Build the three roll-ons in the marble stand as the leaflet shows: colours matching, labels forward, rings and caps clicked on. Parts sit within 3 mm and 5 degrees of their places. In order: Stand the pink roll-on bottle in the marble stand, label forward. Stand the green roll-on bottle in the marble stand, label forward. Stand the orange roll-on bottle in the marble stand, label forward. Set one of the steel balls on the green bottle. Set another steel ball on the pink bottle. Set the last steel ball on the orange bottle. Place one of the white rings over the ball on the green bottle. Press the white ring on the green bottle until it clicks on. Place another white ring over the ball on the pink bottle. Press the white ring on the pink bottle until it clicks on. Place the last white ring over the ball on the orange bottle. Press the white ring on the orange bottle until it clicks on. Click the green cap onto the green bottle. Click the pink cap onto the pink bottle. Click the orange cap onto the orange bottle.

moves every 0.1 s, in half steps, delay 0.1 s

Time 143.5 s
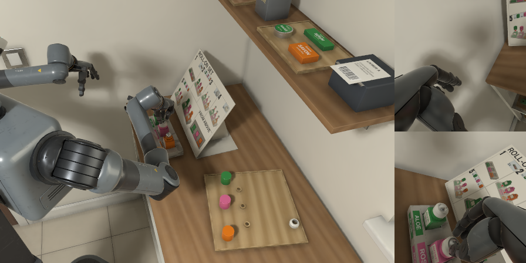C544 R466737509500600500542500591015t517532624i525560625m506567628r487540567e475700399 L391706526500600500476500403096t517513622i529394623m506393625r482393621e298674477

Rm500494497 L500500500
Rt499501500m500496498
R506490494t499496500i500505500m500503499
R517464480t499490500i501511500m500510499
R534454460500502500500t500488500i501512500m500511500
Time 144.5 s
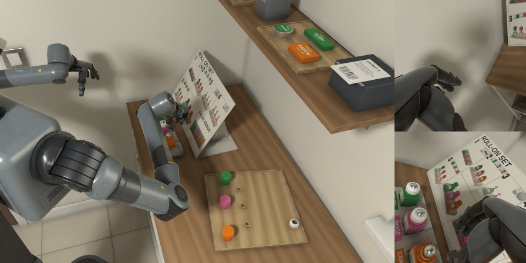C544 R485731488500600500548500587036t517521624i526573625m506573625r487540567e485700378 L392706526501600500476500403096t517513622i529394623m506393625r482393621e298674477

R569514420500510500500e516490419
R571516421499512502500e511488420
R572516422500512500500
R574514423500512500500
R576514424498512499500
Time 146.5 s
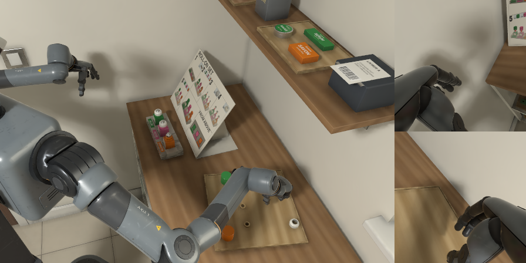C544 R574746413499600500582500558036t517521624i526573625m506573625r487540567e491683337 L391706526501600500476500403096t517513622i529394623m506393625r482393621e298674477

R580520445500508500500
R566522456499506497500
R546520469499504497500
R520512486
hold
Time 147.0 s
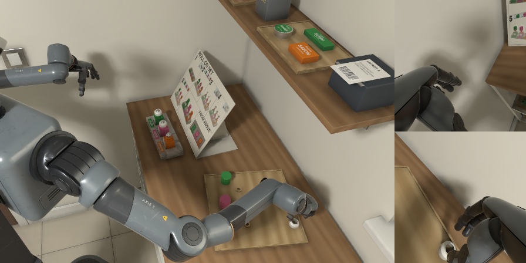C544 R590751402500600500584500554036t517521624i526573625m506573625r487540567e495682344 L392706526500600500476500403096t517513622i529394623m506393625r482393621e298674477

hold
L498500499
hold
R501512498
R499538497
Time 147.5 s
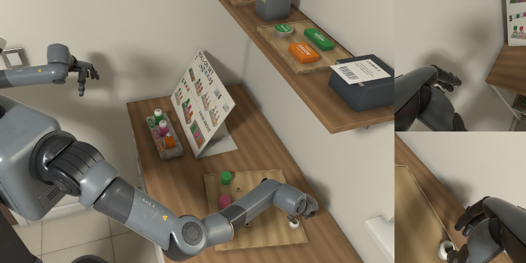C544 R590752402500600500584500554036t517521624i526573625m506573625r487540567e494683345 L391706526501600500476500403096t517513622i529394623m506393625r482393621e298674477

R498550499
R498544499
R500528500
hold
hold
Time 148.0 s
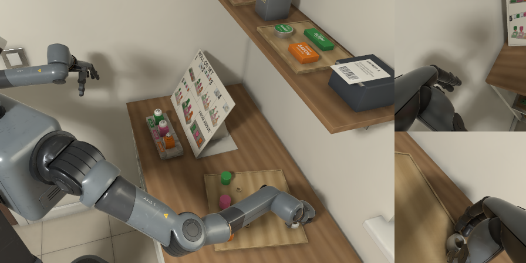C544 R589760402500600500584500554035t517521624i526572625m506572624r487540567e494686349 L391706526501600500476500403096t517513622i529394623m506393625r482393621e298674477

hold
hold
Rt500506500i500495500m500495500
hold
Rt500506500i499495500m500495500
Rt500501500i499495500m500500501
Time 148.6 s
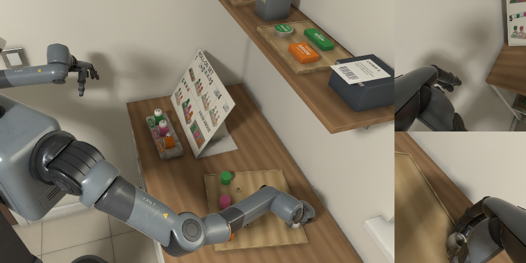C544 R589760402501600500584499554028t517525624i525569625m506569625r487540567e494686349 L391706526501600500476500403096t517513622i529394623m506393625r482393621e298674477

Rt500503500i500498500m500499500
R499504497t501510498i500496499m500495499r500500498
Rt502518495i499493498m500492497r500500497
Rt502520494i499491497m500491497
R496490500t502520494i499489497m500489497r500500497
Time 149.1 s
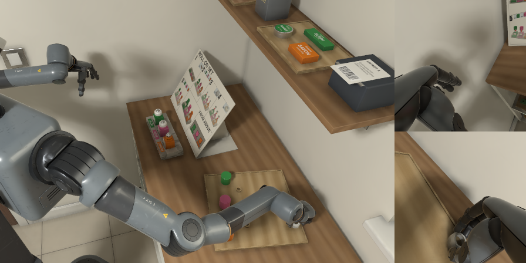C544 R589760402501600500584499554025t517527623i525567625m506569624r487540564e494686349 L391706526501600500476500403096t517513622i529394623m506393625r482393621e298674477

R490458505r500500497
R474436520
R448440541500496500500r500500497e495480455
R427456556500492500500
R421468562500492500500
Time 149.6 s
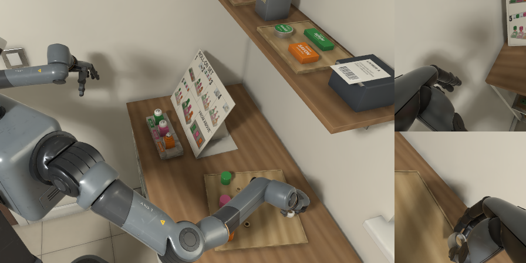C544 R579748410501600500583499556024t517527623i525567625m506568625r487541560e492683339 L391706525500600500476500403096t517513622i529394623m506393625r482393621e298674477

R420478564499490502500m500490496r500501497
R417486564501490503500
R415490563501490503500
R415488563500488500500
R417486564500488500500r500501499
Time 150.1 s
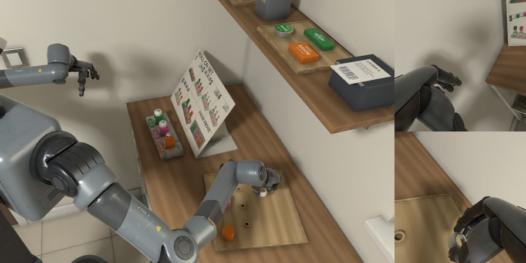C544 R556743427500600500577500563024t517527623i525567625m506568624r487542557e489686337 L391706526500600500476500403096t517513622i529394623m506393625r482393621e298674477

R417488564500488500500
R419486566500488500500
R417488564501488503500
R417488564501488503500
R415488563500488500500e503514530
